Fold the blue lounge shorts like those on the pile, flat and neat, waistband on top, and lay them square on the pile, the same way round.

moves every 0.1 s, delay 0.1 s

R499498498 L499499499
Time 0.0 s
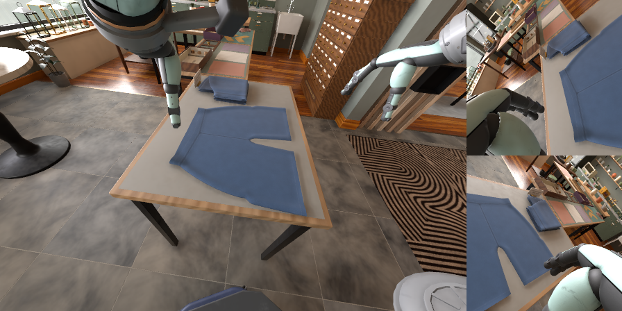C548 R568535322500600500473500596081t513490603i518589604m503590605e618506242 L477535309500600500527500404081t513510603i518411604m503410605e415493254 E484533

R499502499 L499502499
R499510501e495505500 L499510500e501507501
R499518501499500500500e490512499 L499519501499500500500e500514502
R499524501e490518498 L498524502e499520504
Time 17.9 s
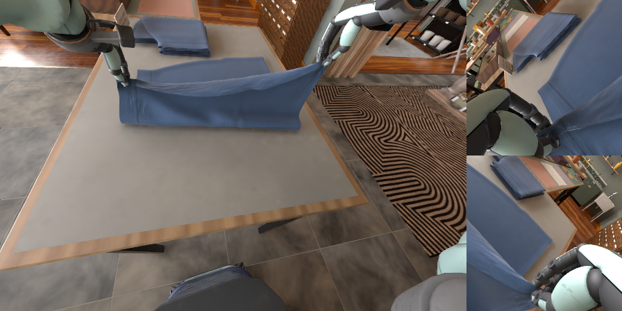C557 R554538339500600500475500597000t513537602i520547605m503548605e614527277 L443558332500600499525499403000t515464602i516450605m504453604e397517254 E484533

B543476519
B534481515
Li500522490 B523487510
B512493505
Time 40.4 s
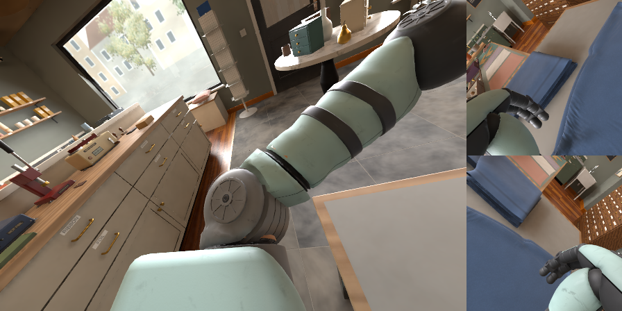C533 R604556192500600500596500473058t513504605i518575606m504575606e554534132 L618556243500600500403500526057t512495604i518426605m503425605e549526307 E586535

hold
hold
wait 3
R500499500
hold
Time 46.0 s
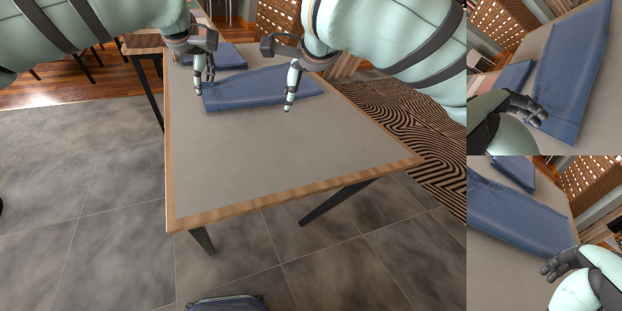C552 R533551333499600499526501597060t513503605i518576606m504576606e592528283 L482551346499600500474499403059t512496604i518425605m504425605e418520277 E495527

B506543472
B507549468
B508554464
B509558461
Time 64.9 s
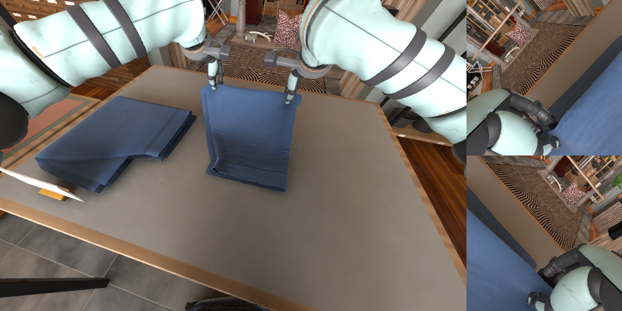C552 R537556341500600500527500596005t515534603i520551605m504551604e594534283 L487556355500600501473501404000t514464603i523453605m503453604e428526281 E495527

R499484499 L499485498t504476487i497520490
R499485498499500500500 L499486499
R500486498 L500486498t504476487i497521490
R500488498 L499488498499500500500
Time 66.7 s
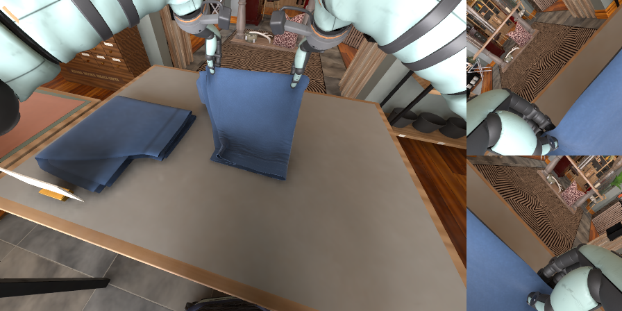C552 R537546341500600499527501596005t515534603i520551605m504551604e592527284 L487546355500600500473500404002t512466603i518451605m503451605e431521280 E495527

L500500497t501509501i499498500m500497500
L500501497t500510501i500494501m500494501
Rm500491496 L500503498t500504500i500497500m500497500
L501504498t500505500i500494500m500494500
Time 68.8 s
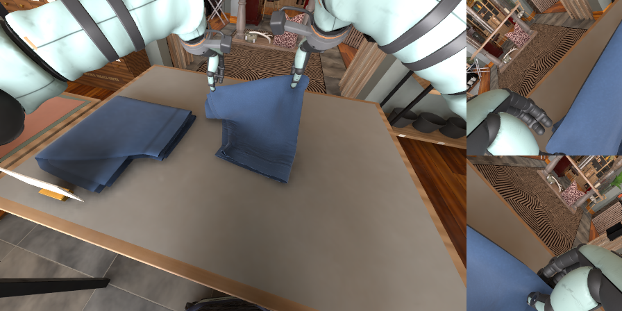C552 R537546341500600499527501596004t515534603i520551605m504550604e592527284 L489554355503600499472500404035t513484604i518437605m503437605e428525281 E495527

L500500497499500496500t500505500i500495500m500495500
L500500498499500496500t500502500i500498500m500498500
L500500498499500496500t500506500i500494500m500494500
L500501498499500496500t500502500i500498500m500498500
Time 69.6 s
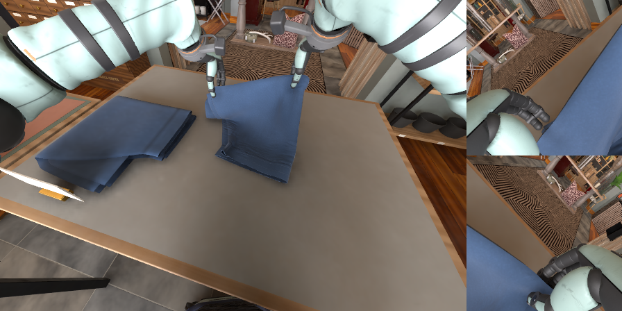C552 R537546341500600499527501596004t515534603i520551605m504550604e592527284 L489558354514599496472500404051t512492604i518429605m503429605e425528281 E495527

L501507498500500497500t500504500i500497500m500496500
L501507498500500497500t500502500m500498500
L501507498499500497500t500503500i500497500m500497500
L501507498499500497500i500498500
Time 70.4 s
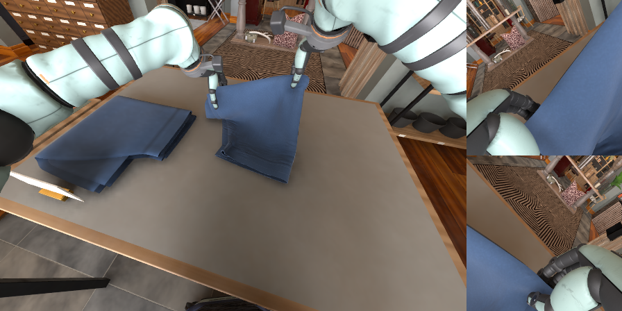C552 R537546341500600499527501596004t515534603i520551605m504550604e592527284 L491565353522597493472500404063t512498604i518423605m503423605e423534281 E495527

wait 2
Lt500497500i500501500m500501500
Lt501491500i500505500m500503500
Lt500496500m500505500
Lt500490500i500507500
Lt500501500i500502500m500502500
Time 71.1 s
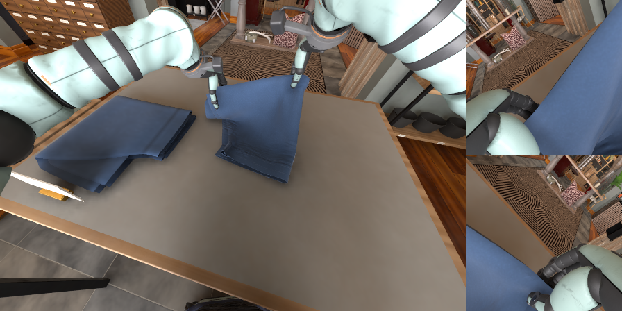C552 R537546341500600499527501596004t515534603i520551605m504550604e592527284 L491565353522597493472500404054t513493604i518427605m503426605e423534281 E495527

Lm500501500
Lt500501500i500501500
Lt500494500i500504500m500502500
Lt500498500i500502500
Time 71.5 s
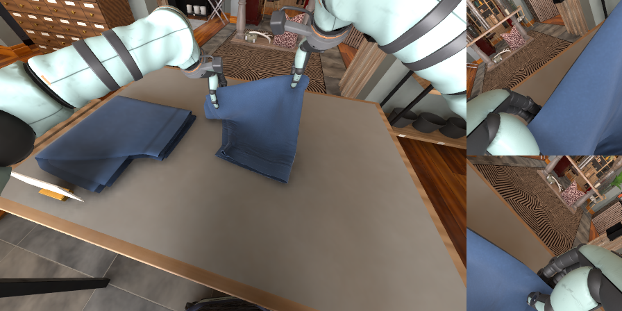C552 R537546341500600499527501596004t515534603i520551605m504550604e592527284 L491565353522597494472500404052t513493604i518429605m503427605e423534281 E495527

Lt500497500i500503500m500505500
Lt500496500i500503500m500502500
L500498499t501485498i500510499m500504499
Lt500499500i500501500m500501500
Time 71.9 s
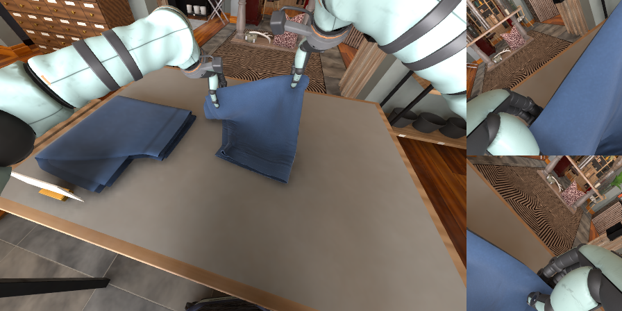C552 R537546341500600499527501596004t515534603i520551605m504550604e592527284 L491565353522597494472500404044t513488604i518432605m503431605e423534281 E495527

Lt500504500m500502500
Lt499505501i500498501m500502501
Li500501500m500504500
Lt500495500i500504500m500501500
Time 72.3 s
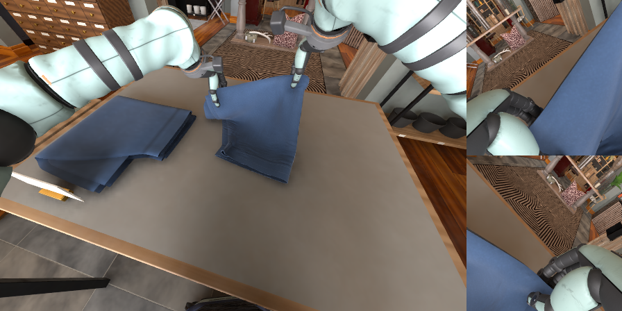C552 R537546341500600499527501596004t515534603i520551605m504550604e592527284 L491565353522597493472500404040t513486604i518434605m503433605e423534281 E495527

Lt501487498i500508499m500503499
Lt501481496i500512498m500505499
Lt502479494i499514497m500508498
Lt501482494i499513496m500508498
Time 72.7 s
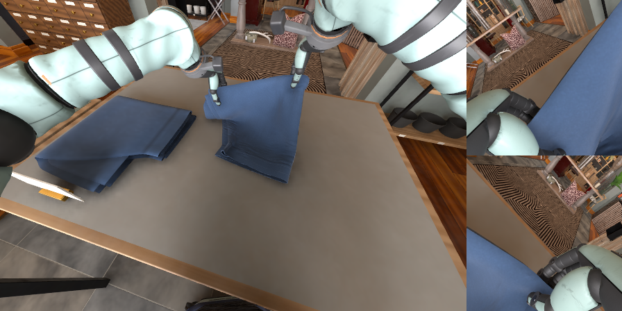C552 R537546341500600499527501596004t515534603i520551605m504550604e592527284 L491565353522597494472500404024t513476603i518442605m503437605e423534281 E495527

Lt501490497i500508498m500507499
Lt501492498i500507498
Li500508498m500503500
Lt501489496i499510497m500504500
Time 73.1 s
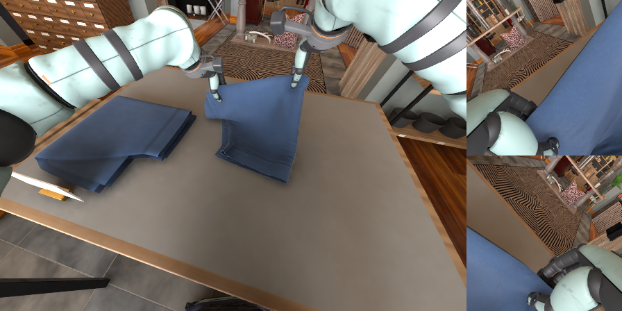C552 R537546341500600499527501596004t515534603i520551605m504550604e592527284 L491565353522597494472500404007t514466601i518448604m503445603e423534281 E495527

Lt501487494i499512496m500505499
L500498499t502483492i499514495m500506498
Lt502481491i500516494m501506498
Lt502480490i500517493m501506498
hold
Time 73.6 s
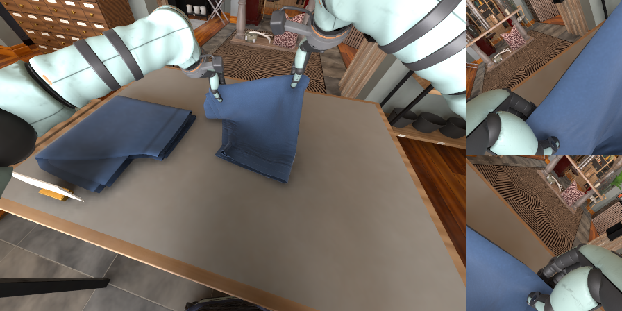C552 R537546341500600499527501596004t515534603i520551605m504550604e592527284 L491565353522597494472500404004t514465602i517449604m504448603e423534281 E495527

Lt502479490i499518493m500506498
Lm500506498
Lm500507498
L499498499t502478489i501520492
Lm500507497
Lt503477488
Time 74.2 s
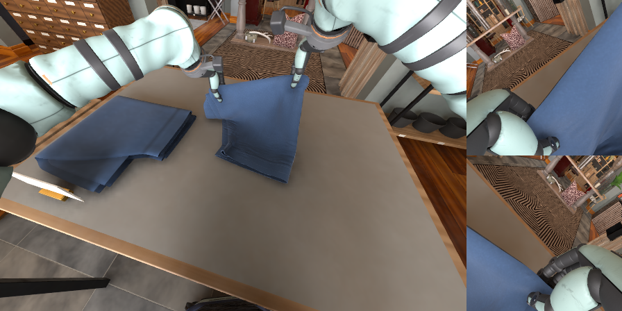C552 R537546341500600499527501596004t515534603i520551605m504550604e592527284 L491565354522597493472500404003t513465602i513449604m503450604e423534281 E495527

hold
Lm501507497
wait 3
L499496499
L498493499501500502500
L498490499502500504500
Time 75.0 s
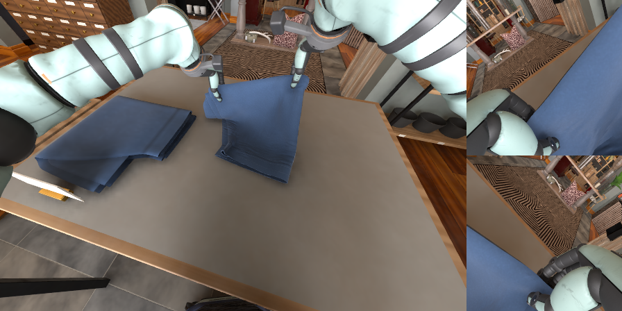C552 R537546341500600499527501596004t515534603i520551605m504550604e592527284 L491564354522597494472500404003t513466602i514450605m504450604e423534281 E495527

L498489499502499504500
L498487499501499504500
L498486499501500505500
L498486499502500506500t503476488
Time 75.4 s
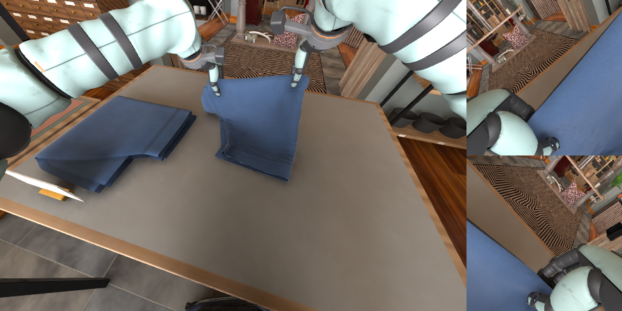C552 R537546341500600499527501596004t515534603i520551605m504550604e592527284 L490560354515599496473500404003t513466602i514450605m504450604e425531281 E495527

L498485499502500505500
L498485499501500505500i503520492
L497485500501500505500
L498487500502500505500t503476487i502521491m500508497
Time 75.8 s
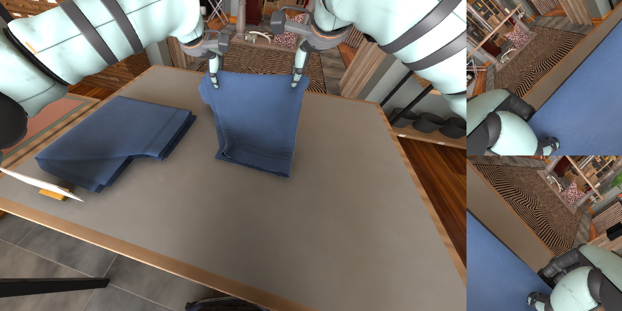C552 R537546341500600499527501596004t515534603i520551605m504551604e592527284 L489554355506600498473500404003t514466603i516450605m504450604e428526281 E495527

L499488499502500504500t503475487
L498490498501500503500
L499491498501500503500
L499494499m500509496
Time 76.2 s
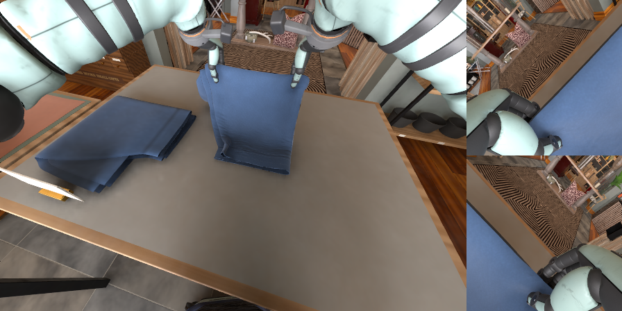C552 R537546341500600499527501596004t515534603i520551605m504551604e592527283 L488550355501600500473500404003t516466603i520450605m504450605e430524281 E495527

hold
hold
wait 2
R499493498 L499493498t500474486
R499489498 L499489498
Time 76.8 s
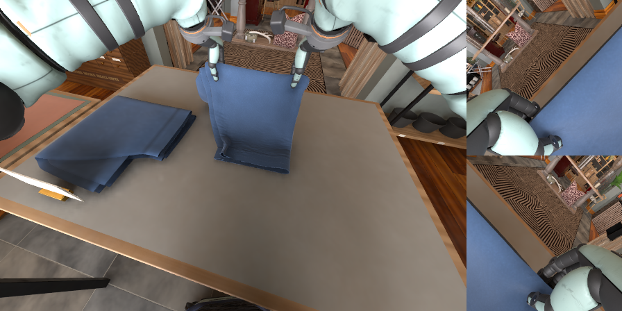C552 R537546341500600499527501596004t515534603i520551605m504551604e592527283 L488550355500600500473500404003t516466603i520450605m503451604e430523281 E495527

R500487498 L499487498
R500486498 L499486497
R500486498 L500486497500499500500
R499486498 L500486498
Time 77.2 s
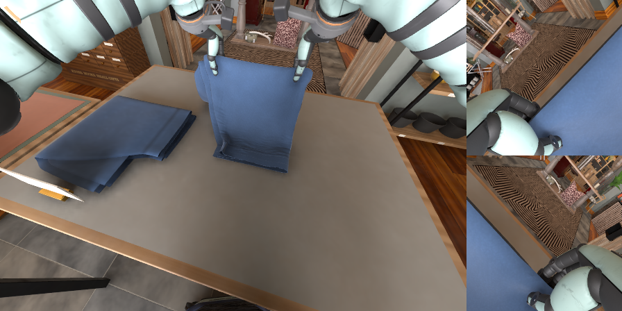C552 R537541341500600499527501596004t515534603i520551605m504551604e591525283 L488545355500600500473500404003t516466603i520450605m503451604e431521280 E495527

R500486499 L500486497
R500485499501499500500 L499485497501499500500
R500485498 L499485497
R500485498 L500485496500499500500
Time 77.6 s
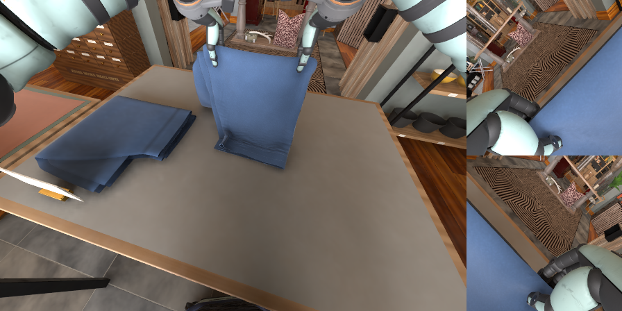C552 R537536341500600500526500596004t515534603i520551605m504551604e590522283 L488540354500600500474500403003t516466603i520450605m503451604e433518280 E495527

R500485498500499500500e494501503 L500485496
R501485498e494500503 L500486496500499499500
R501486498500498500500 L500486495500498500500
R501485498 L500485494500498500500
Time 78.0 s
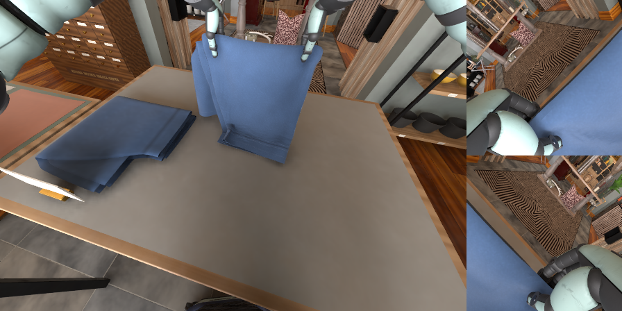C552 R538530341500600500525500597004t515534603i520551605m504551604e589520283 L489534354501600500475500403003t516466603i520450605m503451604e435515279 E495527

R502484498500497500500 L500485492501497500500
R502484498500495500500 L500484490501495500500
R503485499501494500500 L501484488500493500500
R505485499501492500500 L502485486500492500500
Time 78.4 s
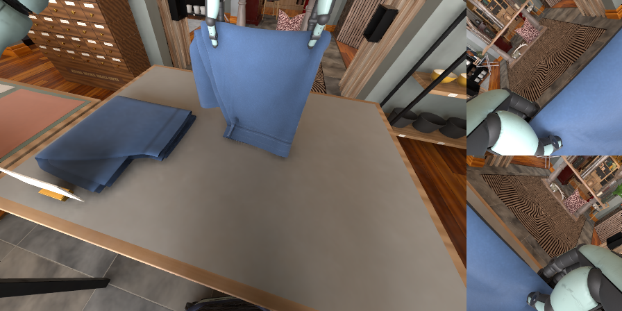C552 R539524341500600499520501598004t515534603i520551605m504551604e588518282 L489528351500600501481501402003t516466603i520450605m503451604e436511277 E495527

R505486499500491500500 L503486483500492500500e502487494
R505487499500491500500 L503487482500491500500
R505490499500490499500 L503490481500490500500
R505493499500490499500m500491496 L504494481500490500500
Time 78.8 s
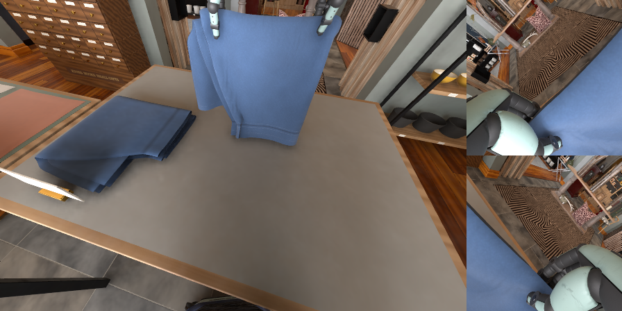C552 R541519341500600500507500600004t516534603i520551605m504550604e589518282 L490523345500600501494501400003t516466603i520450605m503451604e436505275 E495527

R504495499500489500500 L505496480500489500500
R504497500500488500500 L506497479499488500500
R504497500500487500500 L507497477499487500500
R504497499501486500500 L508497475500486500500
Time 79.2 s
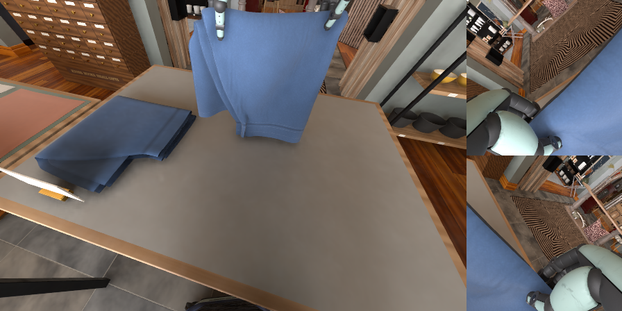C552 R543517342500600500490501599004t516534603i520551605m503550604e590520282 L493522337500600500511500401003t516466603i520450605m503451604e436500272 E495527

R504498499501485500500t500525487 L509497474500485500500
R503497499500485500500 L510497474500485499500
R502497499500485500500 L511497474500485500500
R501498498500486500500e495509505 L511498475499486500500
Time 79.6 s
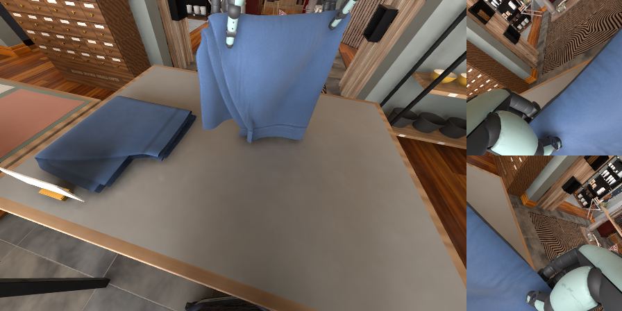C552 R545517342500600500468500595004t517534603i520551605m503550604e591523283 L497521326501600501532501405003t515466603i521450605m503451605e440493267 E495527

R501498497500487500500 L510498477499487500500
R500498497500488500500i497480491 L510498478500488500500
R500500496499489499500 L511499479500488499500i496520491
R501501495499489499500 L511501479499489499500
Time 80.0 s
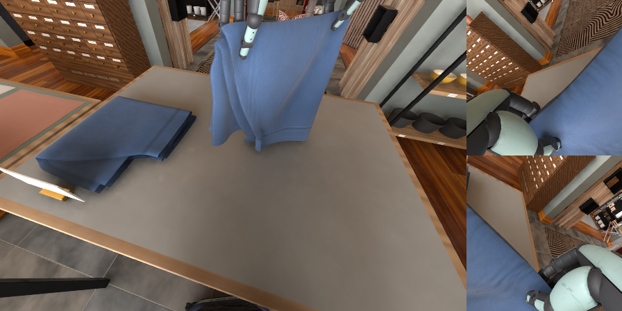C552 R546517342500600500449500586004t517534603i518551605m503549604e591526284 L502522316500600500551500414003t515466603i521451605m503451605e447487262 E495527

R501503496498489499500 L512504480498489499500
R500505496498490498500 L512505481497489498500i498521490
R500507495498491498500 L511506482497491498500
R500507494497491498500 L510507483497492498500
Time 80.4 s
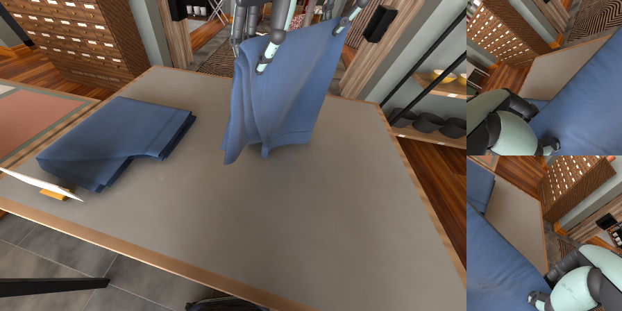C552 R547520341502600498436503577003t516535603i513551605m503549604e590527284 L508524308503600498565497424003t514466603i518450605m503451605e455483257 E495527

R500507494497493497500 L509508484497493497500
R500507494497495497500 L507508487497494497500t502473486
R500507494497496497500 L505508489498496497500
R501508494498497497500 L504507491498498497500
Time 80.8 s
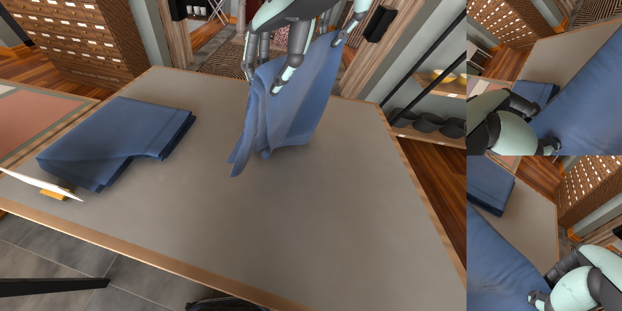C552 R547524339506600494428509569003t516535603i513551605m503548604e591529284 L513528302507600494573491432003t514466603i521451605m503451605e460482254 E495527

R501509494498498497500 L504507492497499497500
R501508494497499497500 L503509492497499496500
R501508495496499496500 L503509493497499496500
R500509495496499496500 L502509494496499496500
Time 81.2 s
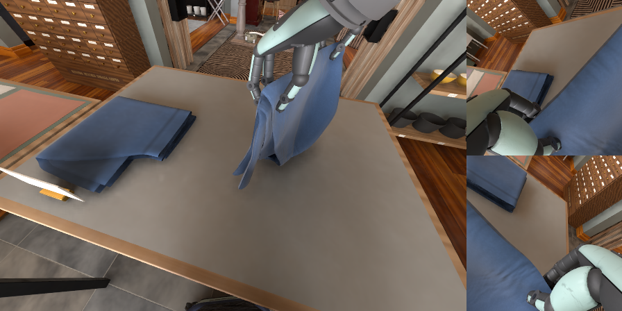C552 R548529337511599490426515566003t516535603i513551605m503548604e593530283 L515533298512599491574485434003t514466604i521451605m503451605e459483255 E495527

R500509496497500496500 L502510494496499496500
R501510496497500496500 L502510494497499496500
R501510496497499496500 L502509495497499496500
R500510496496499496500 L501509496497500496500
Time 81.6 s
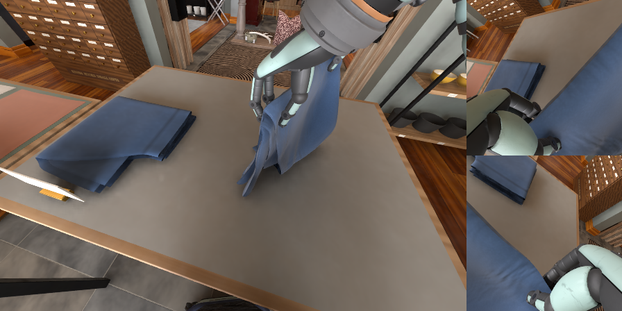C552 R549534335518597484427524564003t516534603i513551605m503548604e594531283 L517538296518597485574476437003t514467604i521451605m503451605e458485258 E495527

R500509497496500496500m501493497e495505504 L500509496497500496500e493510512
R499509497497500496500 L500509496497500496500
R499508497497500496500 L500509497497500496500
R500506497497500496500 L500507497497500496500
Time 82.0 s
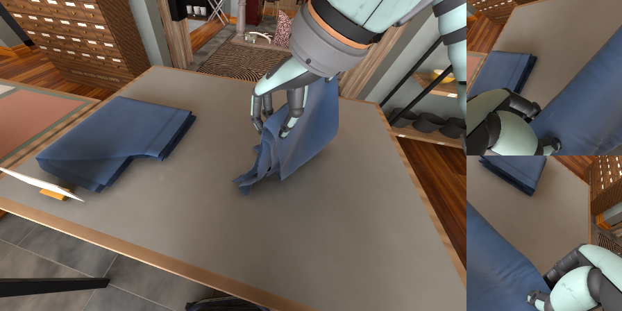C552 R550539334523595480428530562003t517534603i513551605m503548604e594532283 L518543295523595481573470438003t514467604i521451605m503451605e455487260 E495527

R500503498 L500504498
hold
hold
hold
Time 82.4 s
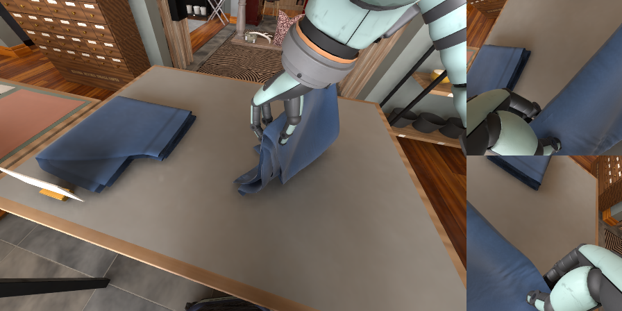C552 R550541334526594477429535561003t517534603i513551605m503548604e594532283 L518545294526594478571466439003t514467604i521451605m503451605e454488262 E495527

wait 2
R498497499 L498498499
hold
R499498498
hold
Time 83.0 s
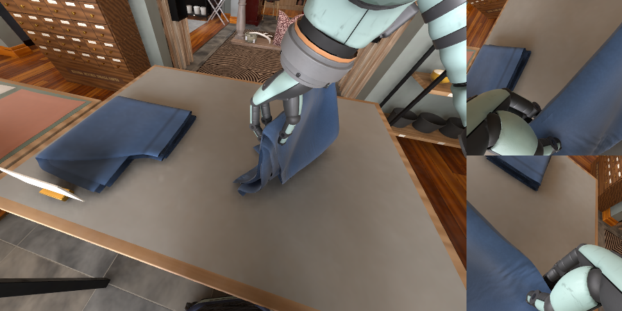C552 R550541334526594477429534561003t517534603i513551605m503548604e593532284 L518545294527594478571466439003t514467604i521451605m503451605e454488262 E495527

hold
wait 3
B500500501
B500500508
B501499522
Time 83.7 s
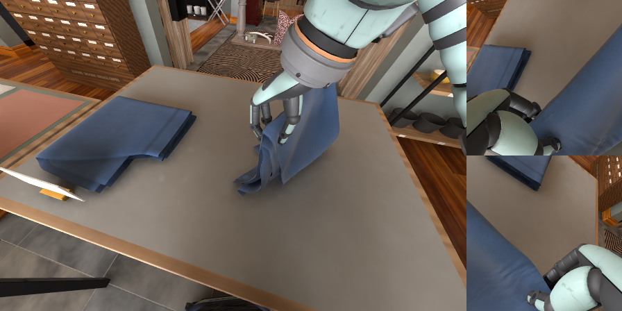C552 R550541334526594477429534561003t517534603i513551605m503548604e593532284 L518545294526594478572466439003t514467604i521451605m503451605e453488262 E495527

B502498538
B502497551
B502496561
B503496567
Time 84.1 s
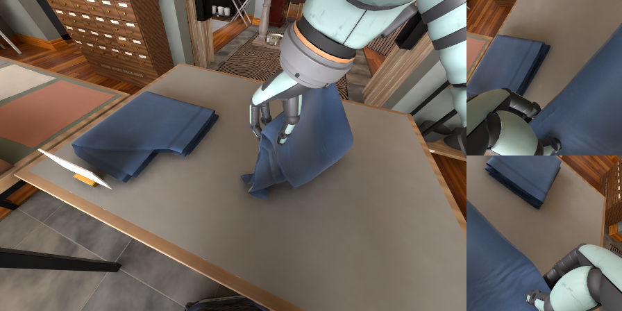C552 R550541334526594477429535561002t518534603i513551605m503547604e593532283 L518545294527594478571466439003t514467604i521451605m503451605e454488262 E495527

B503496568
B502497566
B502497560
Rm500493497 B502497549
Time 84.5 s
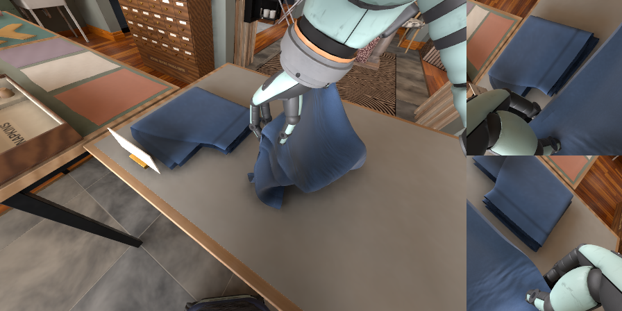C552 R550541334526594477429535561002t518535603i513551605m503547604e596532281 L518545294527594478571466439003t514467604i521451605m503451605e456488263 E495527

B502498537
B501499522
hold
hold
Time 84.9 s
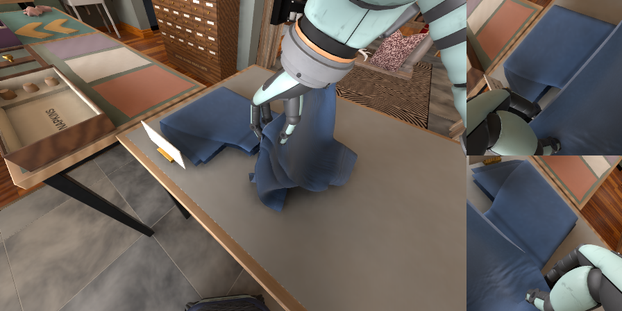C552 R550541334526594477429535561001t519535603i513551605m503547604e594532283 L518545294527594478571466439003t513467604i521451605m503451605e454488262 E495527

hold
hold
hold
hold
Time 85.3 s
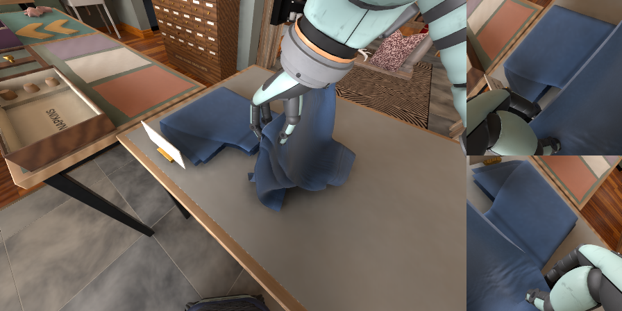C552 R550541334526594477429534561001t519535603i513551605m503547604e593532284 L518545294526594478571466439003t513467604i521451605m503451605e454488262 E495527

hold
R499495499502500501500 L498495499501500502500
R498491500503500503500 L496492500502500503500
R498489500503500504500 L496490501503500504500
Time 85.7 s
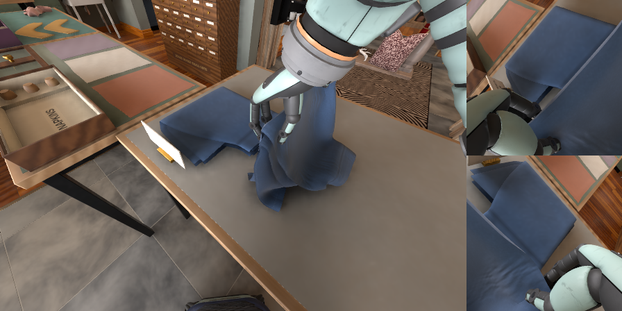C552 R550540334525595479428532561001t519535603i513551605m503547604e594532283 L518544294525595479572468439003t513467604i521451605m503451605e454488262 E495527

R497488500503500504500 L496489501504500504500
R497488501504500504500 L496488501504500504500
R497487501504500504500 L496487501504500504500
R497486500504500504500 L496487501504500505500
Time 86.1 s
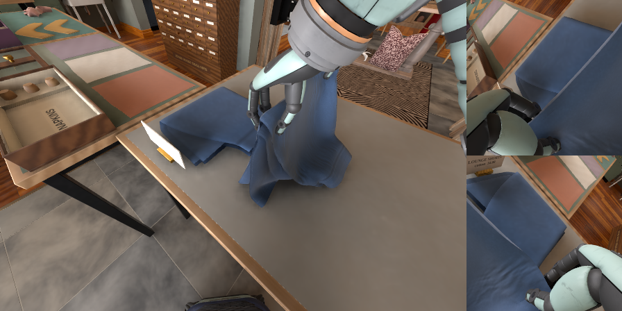C552 R548535335518597485426524563001t519535603i513551605m503547604e594532283 L516540296518597485574476437003t513467604i521451605m503451605e456485258 E495527

R497486500504500504500 L496486501504500505500
R497485500504500504500 L496486501504500504500
R497485501504500504500i503479491 L496486501504500504500
R497486501504500504500 L497486500504500504500
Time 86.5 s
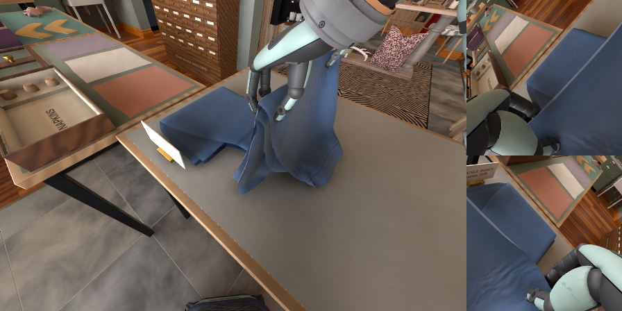C552 R547531336512599490425516564001t519535603i513551605m503547604e593531283 L515535297512599490575484436003t513467604i521451605m503451605e458483256 E495527

R497486500504500504500t498524487 L497486500504500504500
R497486499503500504500 L497486500504500504500
R497487500503500503500t496525487m501493497 L496487501503500504500
R497487500503500503500 L497487501503500503500
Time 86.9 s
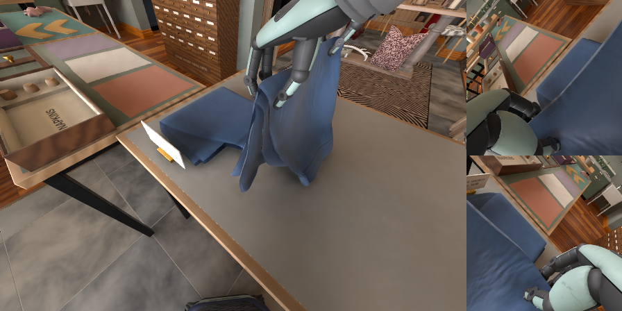C552 R546525337506600495424508565002t522535603i521551605m503546604e593530284 L513530298506600495576492435003t513467604i521451605m503451605e461481253 E495527

R498487499503500503500 L498488500503500503500
R498488499502500503500e494501503 L498489499503500503500e503502502
R498490499502500502500 L498490499502500502500e501503504
R498491499502500502500t496526486 L497491500502500501500e501503503
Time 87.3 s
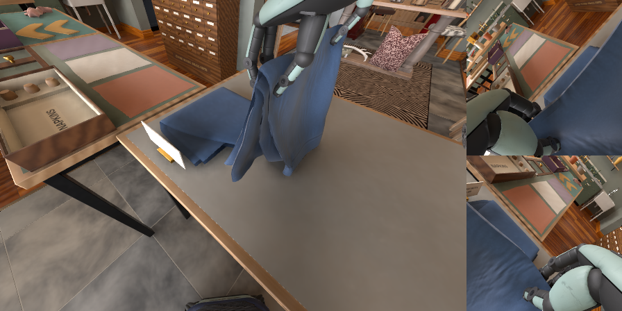C552 R545521338502600498424502565002t522535603i521551606m503546604e592530284 L513525299501600499576498435003t513467604i521451605m503451605e462481251 E495527

R499492499 L498493500502500501500e502503503
R499494499 L499495499501500501500
hold
hold
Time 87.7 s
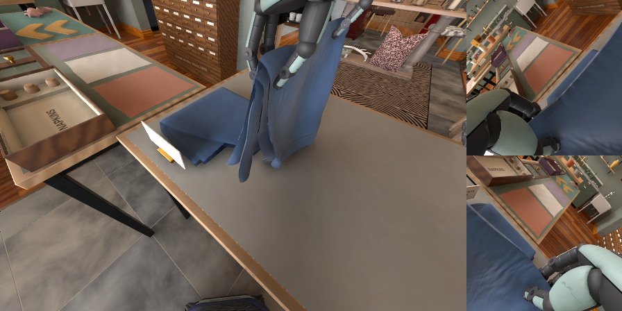C552 R545519338500600500424500565002t522535603i521551606m503546604e591529284 L512524299500600500576500435003t513467604i521451605m503451605e462481251 E495527

hold
hold
hold
hold
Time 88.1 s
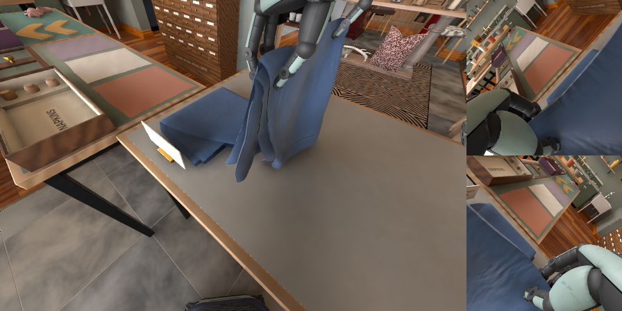C552 R545519338500600500424500565001t522535603i521551606m503546604e591529284 L512524299500600500576500435003t513467604i521451605m503451605e462481251 E495527

hold
hold
hold
hold
